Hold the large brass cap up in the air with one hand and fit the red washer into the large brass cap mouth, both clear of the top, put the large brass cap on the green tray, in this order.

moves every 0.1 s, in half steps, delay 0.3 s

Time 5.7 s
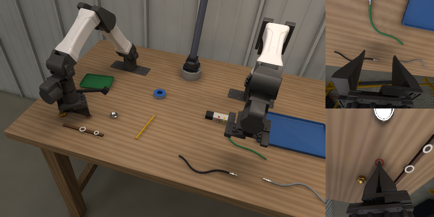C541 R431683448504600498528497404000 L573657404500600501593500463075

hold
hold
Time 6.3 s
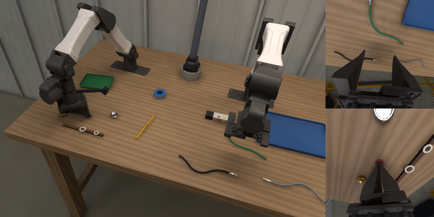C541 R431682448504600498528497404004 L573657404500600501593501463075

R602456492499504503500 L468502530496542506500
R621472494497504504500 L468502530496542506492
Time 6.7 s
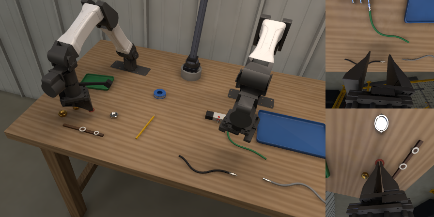C541 R438673447505600499527498404004 L568658408498600500582502443048

R623494522502506504500 L473504532496542506500
R619496528500506504500 L473504532496542506491
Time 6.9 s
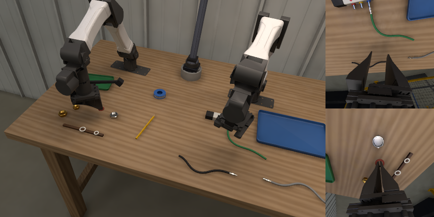C541 R449670446504600498526497403004 L566658411496600499575502434040

R619496537 L473506532496544506500
R616496545496506502500 L474506534496544506491
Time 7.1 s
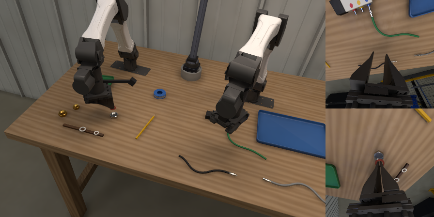C541 R460670447503600498524498403004 L563659414495600499566502425031

R615498552496506502500 L474506534496544506500
R607502558496506502500 L476506533495542504494
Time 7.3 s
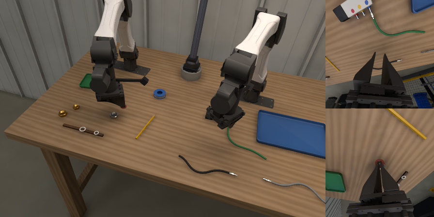C541 R471670450502600498522498403004 L561659416493600498556503417022

R586520552 L476506533494542505500
R564536543498504501500 L477506535494542507495
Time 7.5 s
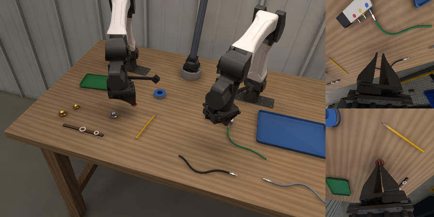C541 R481669454502600497521497402004 L559660419491600499545503411013

R540548528 L480506532496536506500
R518546516 L485504525497530504500
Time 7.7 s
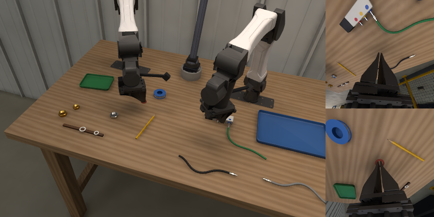C541 R490670458501600497519496402004 L557661422490599498533502406004

R507530506 L490502516
L495500509499510503500
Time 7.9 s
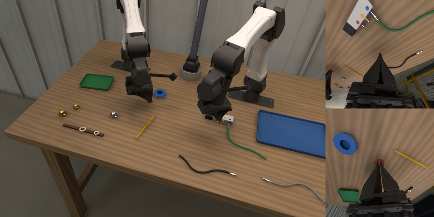C541 R495674462501600497518497402004 L555661425488599498522501402000

R500508500501500502500 L497500504
hold
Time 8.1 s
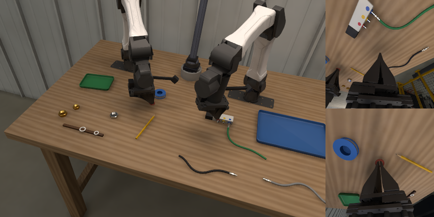C541 R497677463502600496518496402004 L554662426487599498514500401000

R499506503
hold
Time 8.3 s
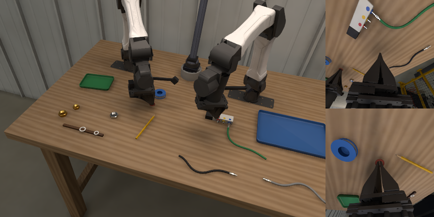C541 R497678463502600495518495402004 L554662427487599498512500401000

R501506502
R501512502
